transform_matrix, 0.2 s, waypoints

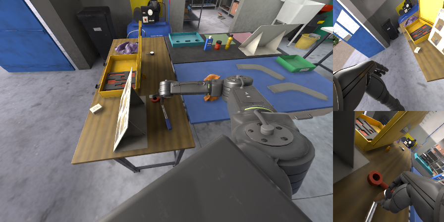R 554 -272 864, 0 0 -100, 93 -37 0, 11, tips 12 23 104, 13 55 105, 5 38 53, -8 36 47, -18 35 43. L 377 413 1222, 0 0 -100, -100 0 0, 81, tips 13 10 103, 18 -89 104, 3 -89 105, -11 -90 102, -24 -88 86. Base. Head -31 54. Camera 115 -38 1413, 50 -31 -81, -52 -85 0
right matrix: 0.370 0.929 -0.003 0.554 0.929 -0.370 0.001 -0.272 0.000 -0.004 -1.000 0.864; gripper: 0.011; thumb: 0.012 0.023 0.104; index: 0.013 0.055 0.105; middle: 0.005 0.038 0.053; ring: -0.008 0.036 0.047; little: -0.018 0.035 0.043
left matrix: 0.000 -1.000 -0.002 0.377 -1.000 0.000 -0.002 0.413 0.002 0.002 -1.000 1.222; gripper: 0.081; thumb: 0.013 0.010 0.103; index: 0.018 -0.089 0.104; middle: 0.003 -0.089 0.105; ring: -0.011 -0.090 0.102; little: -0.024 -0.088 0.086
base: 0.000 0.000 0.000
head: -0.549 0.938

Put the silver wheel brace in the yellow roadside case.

right matrix: 0.328 0.944 -0.023 0.554 0.943 -0.329 -0.049 -0.269 -0.054 -0.006 -0.999 0.863; gripper: 0.000; thumb: 0.014 0.033 0.101; index: 0.014 0.046 0.102; ring: -0.009 0.035 0.047; little: -0.018 0.034 0.043
left matrix: 0.000 -1.000 -0.002 0.377 -1.000 0.000 -0.003 0.413 0.003 0.002 -1.000 1.222
